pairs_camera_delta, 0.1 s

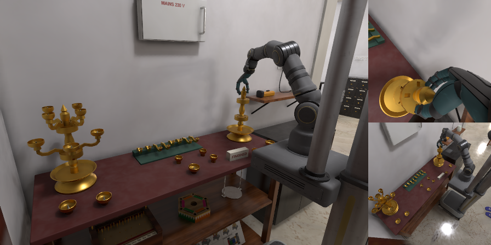R 354 -180 1270, 19 98 5, -56 6 83, 40, tips 13 13 105, 20 66 105, 5 66 105. Base. Camera 523, 1 -95 -32

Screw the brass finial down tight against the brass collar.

position x=+0 y=+1 z=+0 rotation rx=+0.5 ry=-26.7 rz=-8.5 grip=-7 thumb thumb_x=+0 thumb_y=+6 thumb_z=+0 index index_x=+0 index_y=-5 index_z=+0 middle middle_x=+0 middle_y=-5 middle_z=+0 | base forward=+0 left=+0 turn_left=+0.0
